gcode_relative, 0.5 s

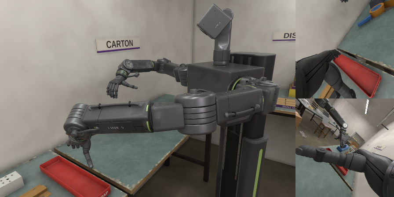R 440 -312 249, 22 26 -94, 61 72 34, 58, tips 96 -9 46, 18 61 105, 3 61 105, -10 61 102, -28 68 92. L 636 42 159, 0 0 -100, -17 99 0, 81, tips 13 31 88, 18 -110 90, 3 -111 91, -11 -111 88, -26 -105 70. Base. Camera 625 631 531, -33 -89 -30, -93 36 -4

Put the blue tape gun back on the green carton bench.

T1 G91 G1 X-0.3 Y-1.0 Z0.0
T2 G91 G1 X-0.5 Y-0.6 Z0.4
M100 (base) -76.4 -13.8 -13.5
